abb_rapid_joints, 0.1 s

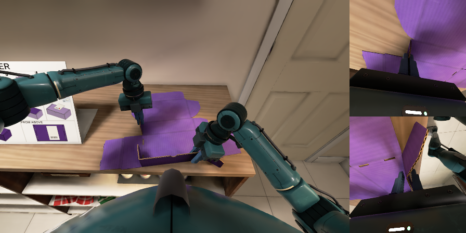R joints 21 21 -33 114 50 -102 133, 368 -72 36, -4 38 -93, -99 -11 -1, 20. L joints 80 25 -95 72 91 -82 54, 517 129 51, -14 -2 -99, 12 -99 1, 2. Torso joints 459. Base. Head -1 48. Camera 108 -1 525, 67 -1 -74, -1 -100 0
T_ROB_R: MoveAbsJ [20.7,21.3,-33.0,114.3,50.3,-102.5,133.4], vmax, fine, tool0;
T_ROB_R: g_MoveTo 19.6;
T_ROB_L: MoveAbsJ [79.9,24.5,-95.4,71.8,91.0,-82.4,53.9], vmax, fine, tool0;
T_ROB_L: g_MoveTo 2.1;
Set_torso [458.6];
Set_base [0.0,0.0,0.0];
Set_head [-0.8,47.7];

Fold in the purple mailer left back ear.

T_ROB_R: MoveAbsJ [21.6,22.2,-33.3,114.7,51.7,-102.6,134.3], vmax, fine, tool0;
T_ROB_L: MoveAbsJ [80.0,25.0,-95.8,73.4,89.7,-81.6,55.3], vmax, fine, tool0;
T_ROB_L: g_MoveTo 0.0;
Set_head [-0.9,47.7];
